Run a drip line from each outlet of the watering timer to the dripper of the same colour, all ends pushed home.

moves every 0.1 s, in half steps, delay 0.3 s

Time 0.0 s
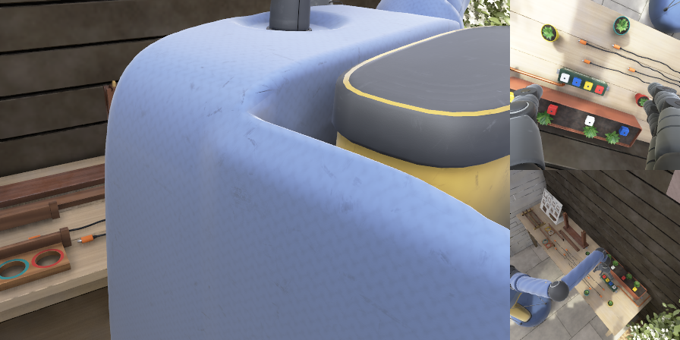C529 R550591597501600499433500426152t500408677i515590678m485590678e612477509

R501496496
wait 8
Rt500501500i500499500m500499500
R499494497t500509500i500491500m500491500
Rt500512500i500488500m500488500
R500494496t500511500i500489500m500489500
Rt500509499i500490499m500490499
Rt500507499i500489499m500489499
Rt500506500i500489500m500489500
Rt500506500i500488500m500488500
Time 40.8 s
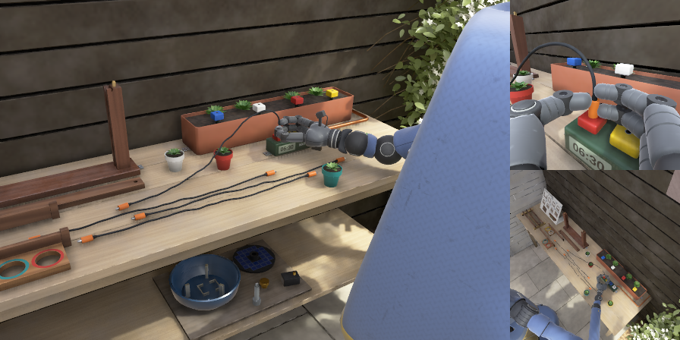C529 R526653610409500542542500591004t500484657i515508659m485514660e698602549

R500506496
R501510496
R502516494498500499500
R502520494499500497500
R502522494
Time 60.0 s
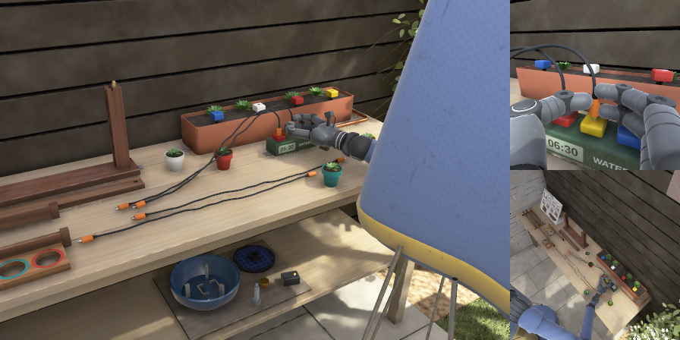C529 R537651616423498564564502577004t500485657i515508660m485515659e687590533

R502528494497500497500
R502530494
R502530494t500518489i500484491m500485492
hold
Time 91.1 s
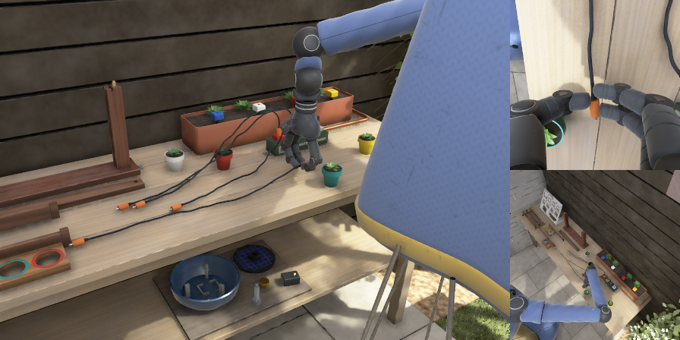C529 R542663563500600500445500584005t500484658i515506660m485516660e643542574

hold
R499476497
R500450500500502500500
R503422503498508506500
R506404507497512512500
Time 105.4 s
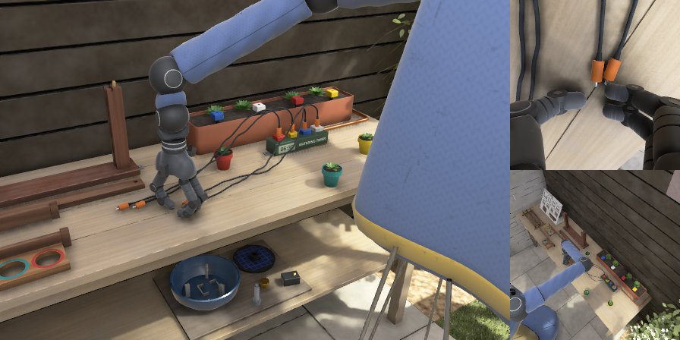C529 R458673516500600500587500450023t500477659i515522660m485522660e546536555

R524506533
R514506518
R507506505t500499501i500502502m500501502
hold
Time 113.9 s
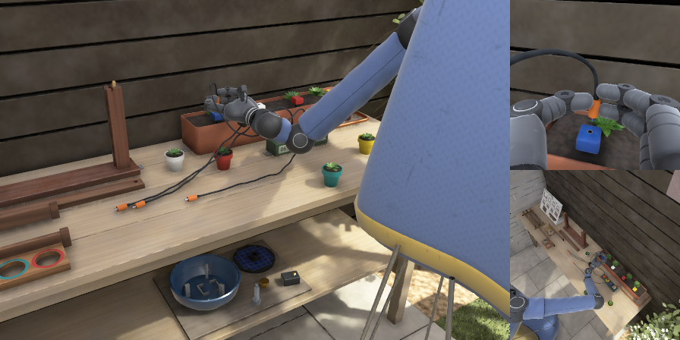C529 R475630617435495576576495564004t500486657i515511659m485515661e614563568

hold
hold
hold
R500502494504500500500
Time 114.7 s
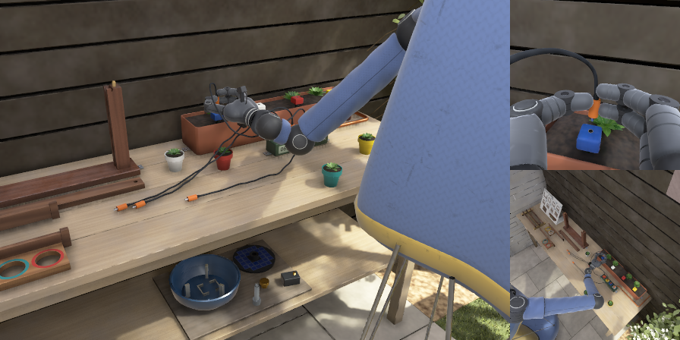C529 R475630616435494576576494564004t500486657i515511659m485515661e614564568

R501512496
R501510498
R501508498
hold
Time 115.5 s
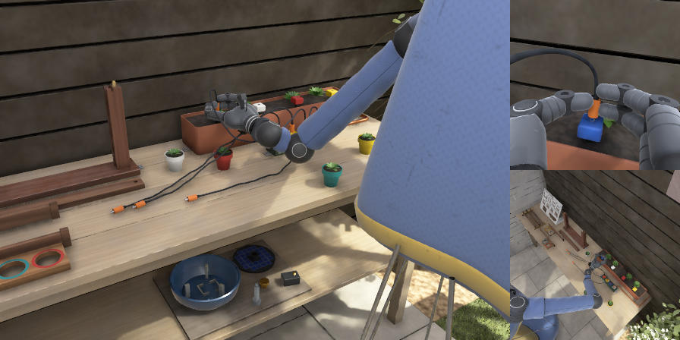C529 R475634616435492576576492564004t500486657i515511659m485515661e612568566

R501500496m500481490
R501506496e492500499
R501512496e491506496
R501516496
R502522494499500497500
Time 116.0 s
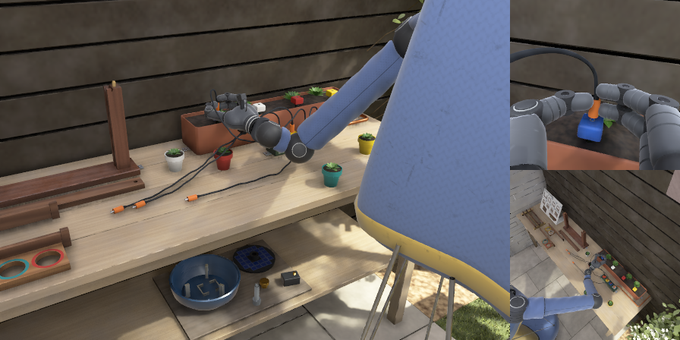C529 R475634615435492576576492564004t500486657i515511659m485515661e612568566

R502524494
R503522497497500497500
R503524497
hold
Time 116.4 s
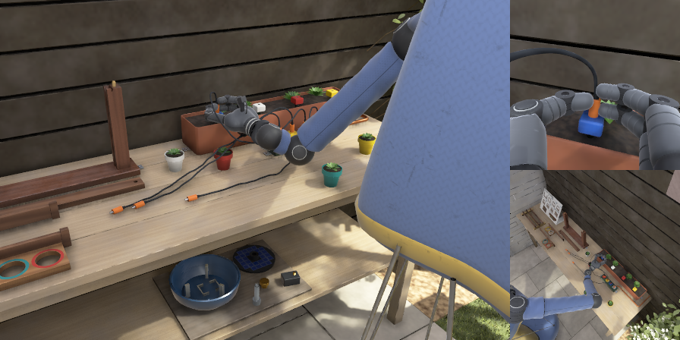C529 R475636615435493576576492564004t500486657i515511659m485515662e611569566

hold
R501510498502500501500t500515490i500488493m500482489
R500498500504500501500t500506496i500497497m500492494e496502499
R500496500t500495500i500507500m500503497
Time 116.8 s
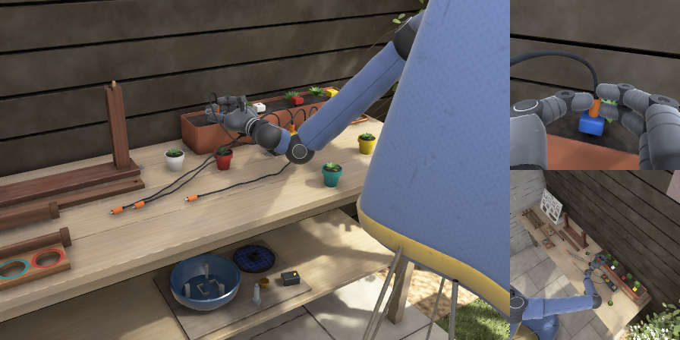C529 R475637615435494576576492564004t500486657i515511659m485515662e611569566

Rt500491501i500511501m500507498
R503496497t500490503i500512502m500507499
R505494493t500491502i500508501m500507500
R510492485t500497501i500503500m500504500
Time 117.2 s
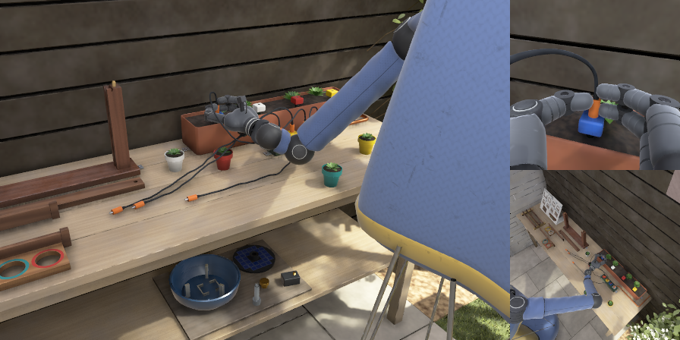C529 R475636615435493576576492564006t500485657i515512658m485516661e611569566

R517492479m500501500e519512495
R524492473t500502500i500499500m500499500e533520492
R528492468
R516492476
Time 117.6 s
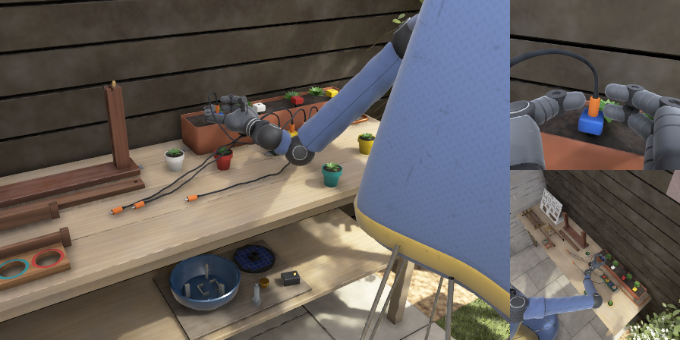C529 R476636614435493576576492564026t500475659i515523660m485523660e612569566

hold
R499498497
hold
hold
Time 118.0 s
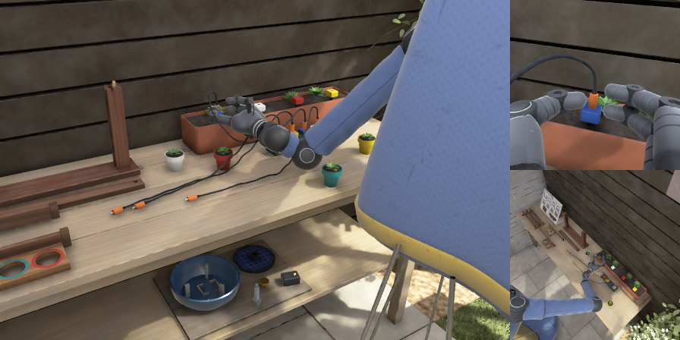C529 R480635609435493576576492564023t500477659i515522660m485522660e617571565

hold
R512484485e522506498
R523468468501500498500e544508498
R527448448498500489500e552482510
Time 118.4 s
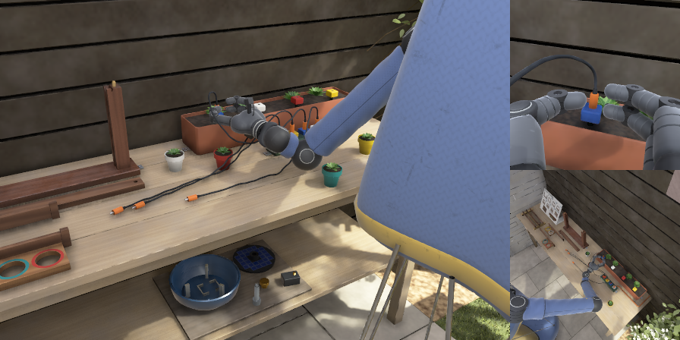C529 R480635609435493576576492564023t500477659i515522660m485522660e617571565

R521434429498500473500e548456521
R506438419508500445500e532436528
R492450415519496419500e510428530
R484464425522490416500e502426529
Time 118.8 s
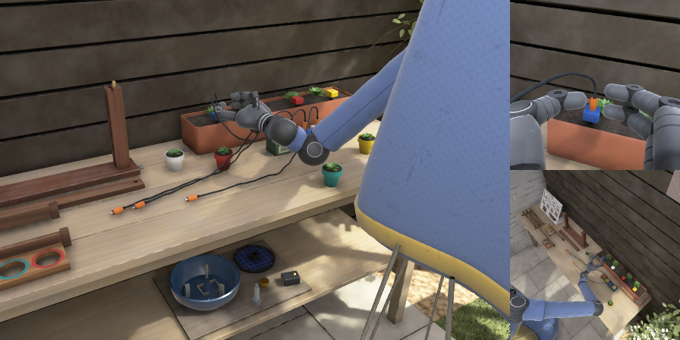C529 R485626599435501576575485564023t500477659i515522660m485522660e628567567

R484478438518484426500e503432525
R485482445515484435500t500498499e509436521
R490484453510484452500t500496500e515444517
R493486457505486465500t500494500
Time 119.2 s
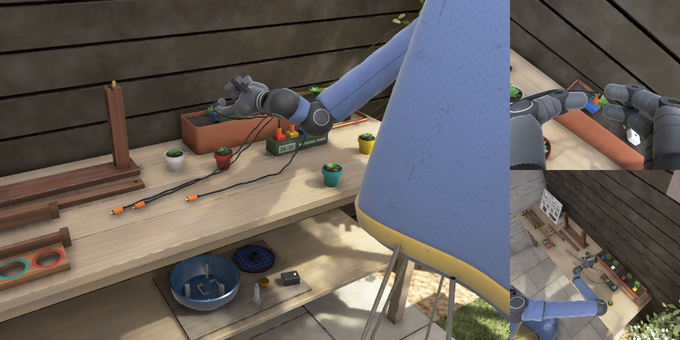C529 R483619585439527575549438562020t500480658i515522660m485522660e628553573

R495490457503486469500t500492501
R493490457501484470500t500491502
R493490452500484472500t500490503
R495492451500486472500t500489503
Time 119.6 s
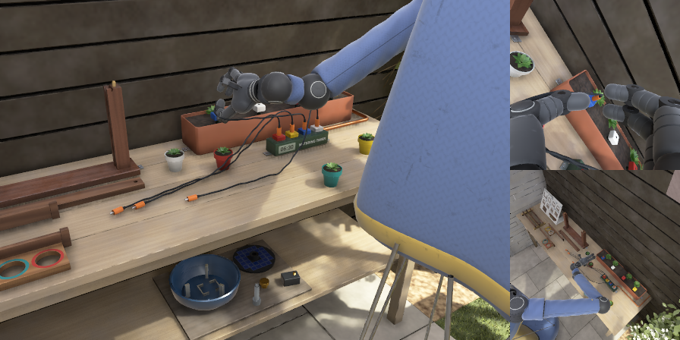C529 R482618581443538573524423559018t500482657i515522660m485522660e627545575

R492494450498484471500t500488503e530570477
R493494448496482473500t500487503e524584471
R495492447492484476500t500486503
R493492448492486477500t500485503
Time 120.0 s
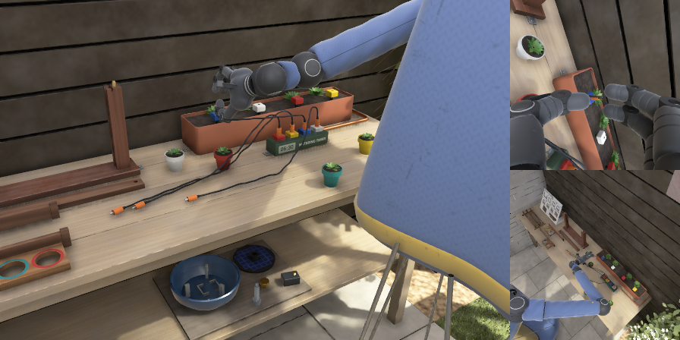C529 R480617577446546571500416554018t500482657i515522660m485522660e630546575

R490492449492488477500t500484503
R485492449489490479500t500483503
R482492452488492482500t500483503e440592461
R491502473494490476500t500501500e434544481
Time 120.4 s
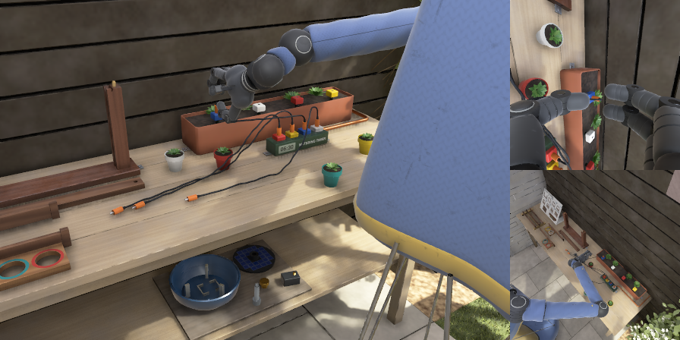C529 R480617573449554567472416547019t500481657i515522660m485522660e631555572

R492508488498488473500t500509499e439508497
R493506491499486474500t500510498e439498496
R494504487499486474500t500506499
R494498483501486475500e446472511
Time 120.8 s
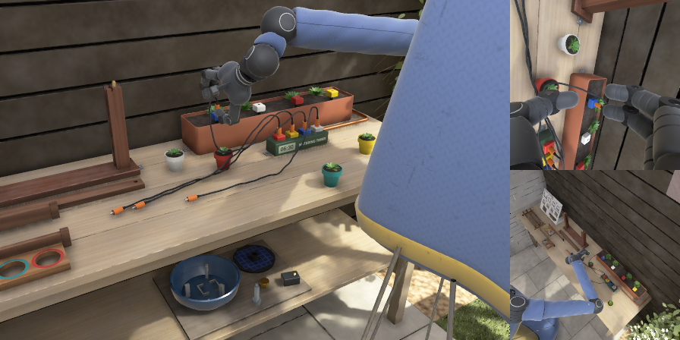C529 R477616564452564559452424544029t500470660i515522660m485522660e618569566

R492498477502482473500e444436521
R491498475503476469500t500501500e448410529
R489498472502470467500e452402529
R489500472501468464500e449410521
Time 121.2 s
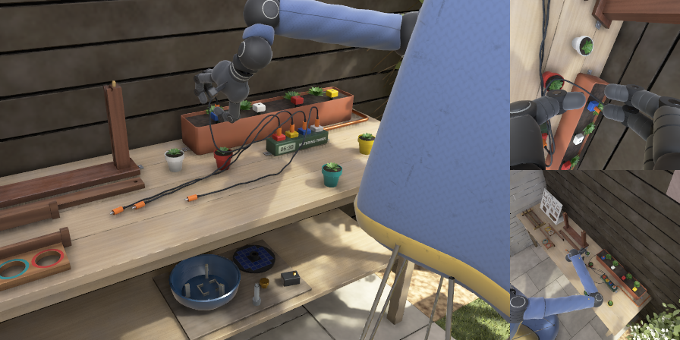C529 R476617562456571555436432536024t500476659i515522660m485522660e610566567

R490500470503462460500e447416514
R487504461502444451500e446420507
R482508452501428442500e438430499
R480512452498422444500e438450493
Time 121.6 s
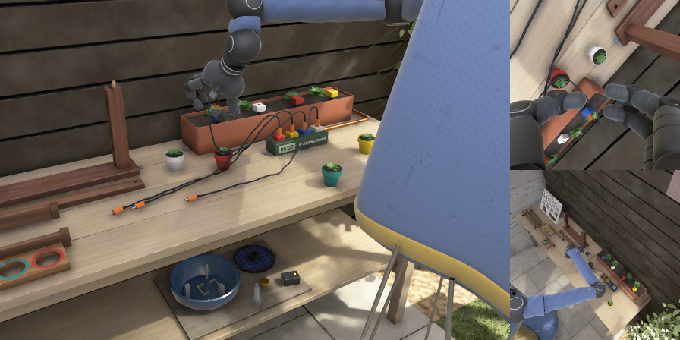C529 R474618556464581547412454513023t500476659i515522660m485522660e595541573

R480516452496422449500e440456489
R481520454493422457500e443434491
R484522457491422462500e445440487
R484528457490418466500e446434485
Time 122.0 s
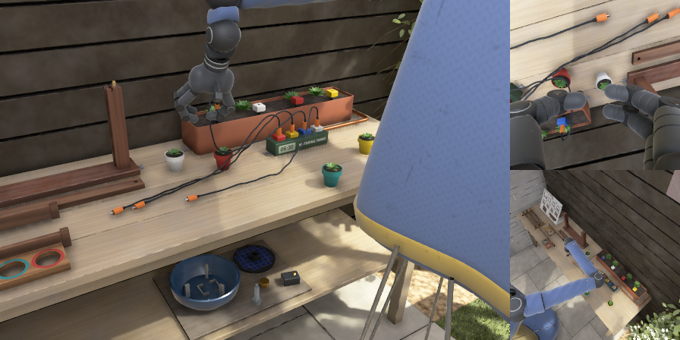C529 R470622546479593529409492459023t500476659i515522660m485522660e581528572

R484538457487414467500
R483540466487414473500e437444475
R487548467485414479500e443464476
R488550472489410485500
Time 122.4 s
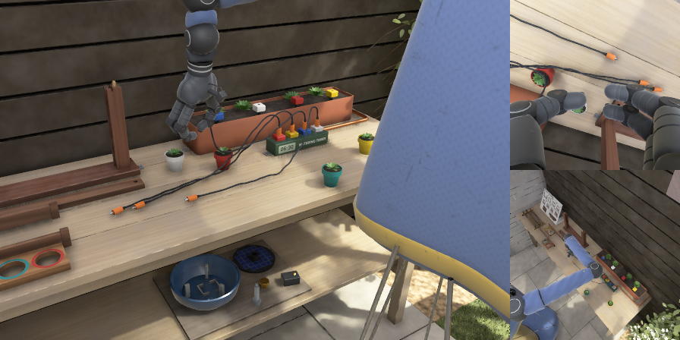C529 R467628538490598515443507418023t500476659i515522660m485522660e571516570

R492568471493408491500
R494578476496412499500e464526482
R495582481497422501500
R497576486499442502500
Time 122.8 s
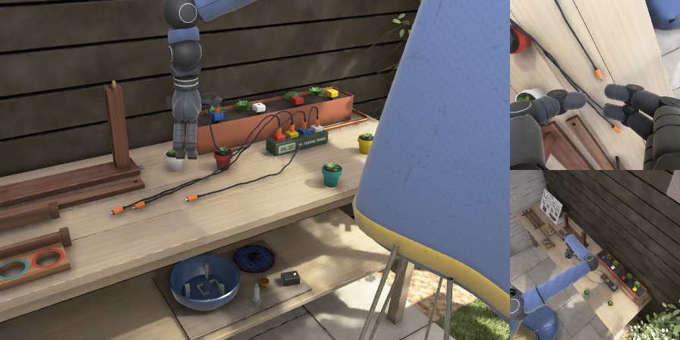C529 R464640531501600502508502400023t500477659i515522660m485522660e558510565

R498560493501472503500
R500536496
R501512496
R501500498
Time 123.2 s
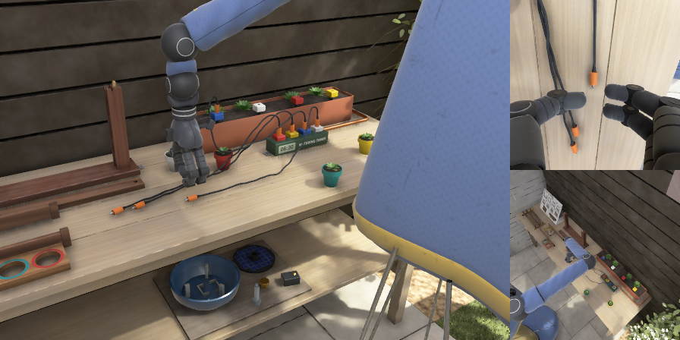C529 R463658528501600500556500417023t500477659i515522660m485522660e551516561

R499498497500500500500
hold
hold
R509508504
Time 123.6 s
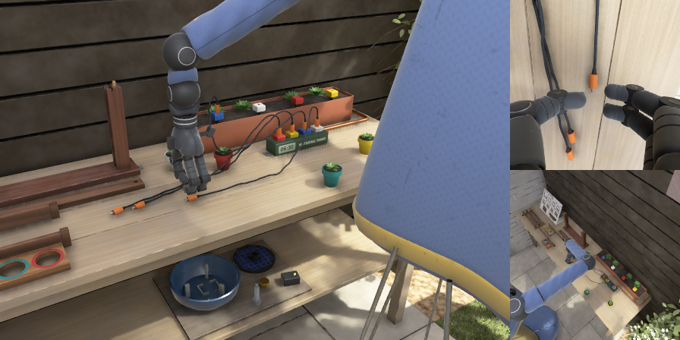C529 R463661527500600500557500418023t500477659i515522660m485522660e551520561

R517520511500498500500
R520536514
R518546514500498500500
R514542508e503528497
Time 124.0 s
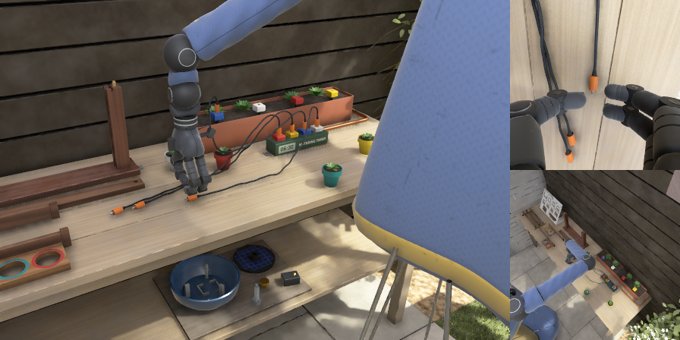C529 R465663528500600500557500418023t500477659i515522660m485522660e551520561

R506528502e500520496
R501514498e499510497
hold
hold
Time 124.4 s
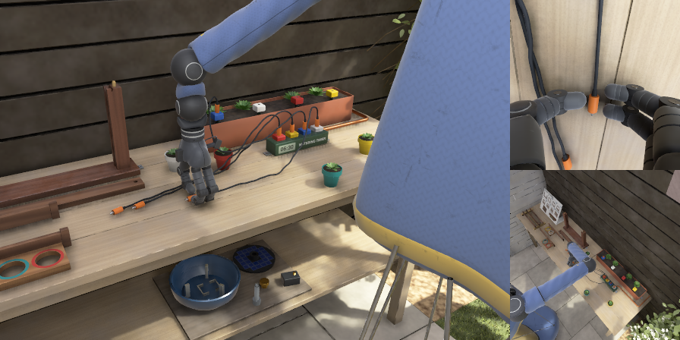C529 R468672531501600500558500419023t500477659i515522660m485522660e553525561

hold
R501500498500498500500t500504500i500496500m500496500
R503500499
Rt500504500i500496500m500496500
Rt500503501i500496501m500496501
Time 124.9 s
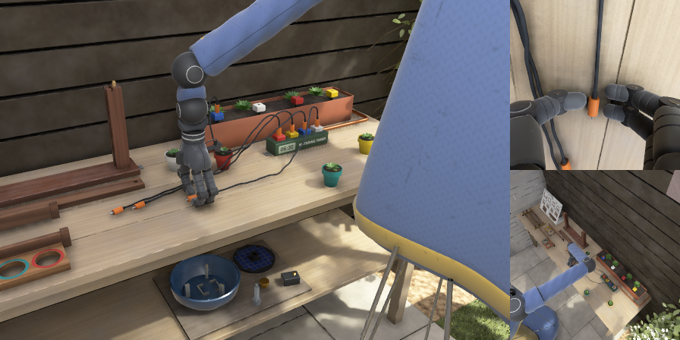C529 R468673531500600500558500418023t500477658i515522660m485522660e553526561

Rt500503501i500496501m500496501
Ri500496500m500496500
Rt500504500i500495500m500495500
Rt500499500i500495500m500499500
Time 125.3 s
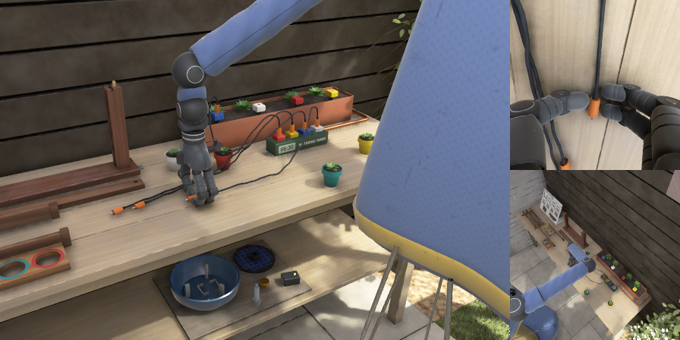C529 R468673531500600500559500419014t500481658i515517659m485518660e553526561

Ri500495500
Ri500495500m500501500
Ri500495500
Rt500504499i500498499m500497499
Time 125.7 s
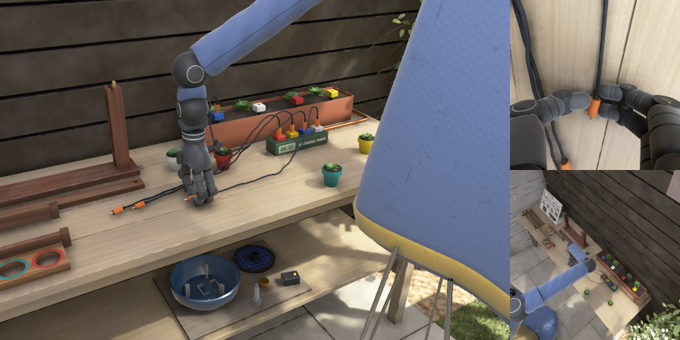C529 R468673531500600500559500419009t500483659i515513660m485515660e553526561

Rt500512494i500492495m500491495
Rt500518489i500487492m500485492
Rt500519488i500485491m500484491
R501492498
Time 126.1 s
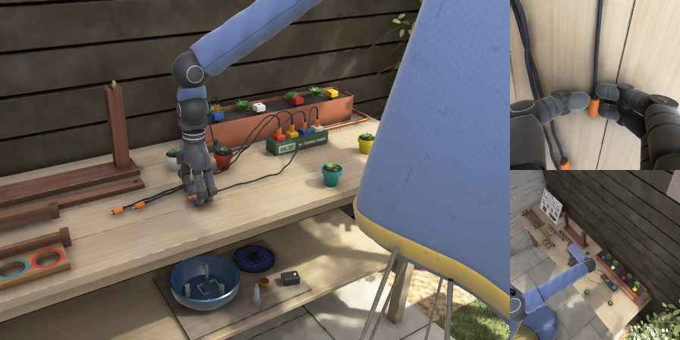C529 R468673531500600500559500419008t500482659i515510660m485515660e553526561

R503482499
R504468500t500516490i500486492m500485492
R507458503t500513493i500489494m500488494
R513454505m500489495
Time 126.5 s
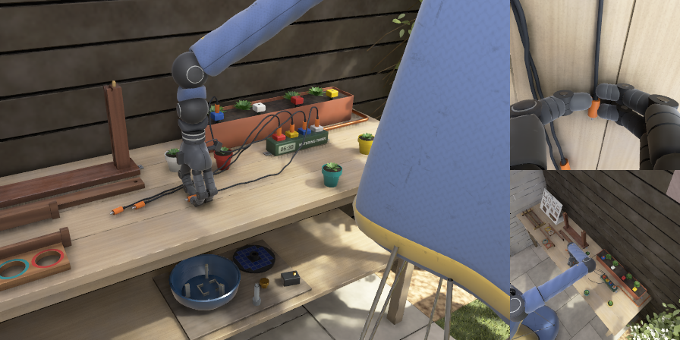C529 R468673531500600500559500419005t500485657i515510659m485514659e553526561

R513458505
R507474503i500489494m500488494
hold
hold
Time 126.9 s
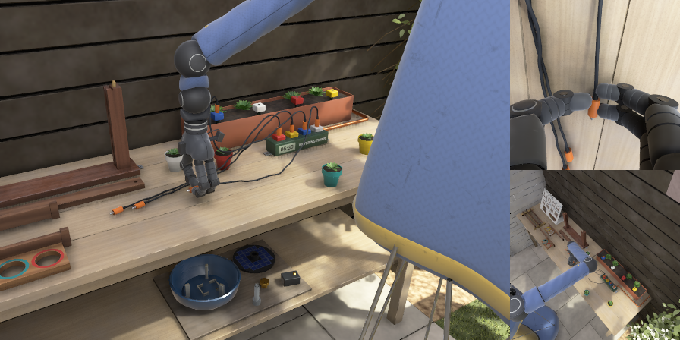C529 R470665532500600500559500419005t500485658i515510660m485514660e557521564

hold
R501496498
R503486503500504500500
R506468511500510500500
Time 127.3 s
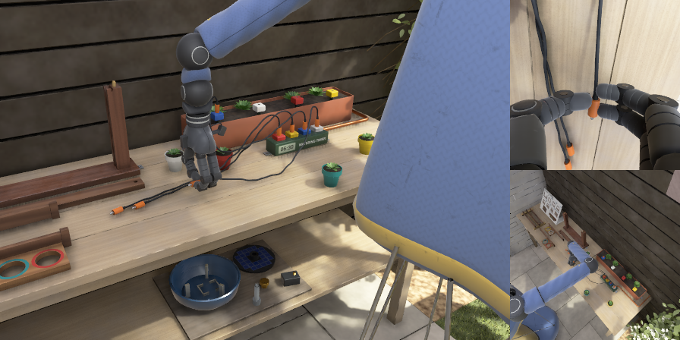C529 R471662533500600500559500419005t500485658i515510660m485514660e558519564

R509442525500528500500e526470515
R513418537500554500500
R517402545501576498500t500514492i500488493
R520402548501590498500t500516491i500486493m500486493
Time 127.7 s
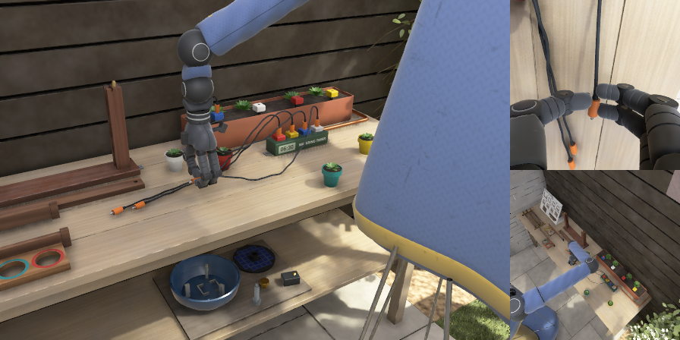C529 R472658535500600500553500415005t500485658i515510660m485514660e561516566

R518404552501600498500t500517490i500485492m500484492
R519414550499602497500t500518489i500484491m500483491
R519420550501602498500e537474515
R518426552501600498500e532476511
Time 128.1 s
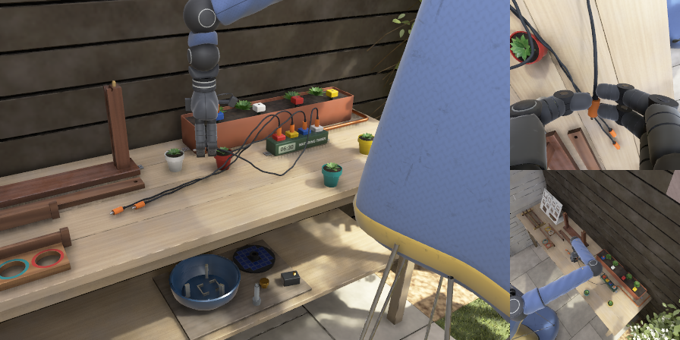C529 R475640544500600501505501400005t500485658i515510660m485514660e570510570

R519434550501600503500
R522442554507600509500e552492514
R525448557513598516500e562492518
R524454554514594525500e571500517
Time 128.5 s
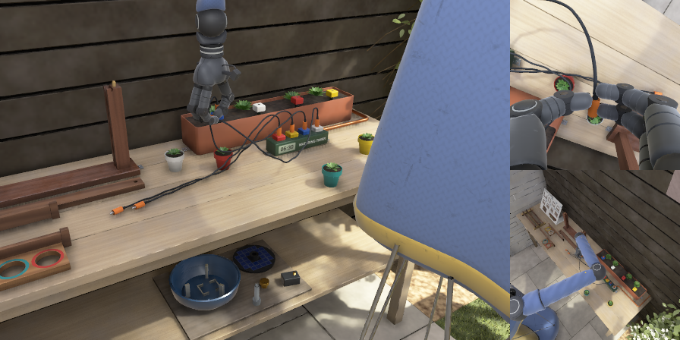C529 R479623556501600500434501425004t500485658i515510660m485513660e580505574

R523460556515594534500e581502517
R527474558514592540500
R528476560514588546500
R527480562511584554500
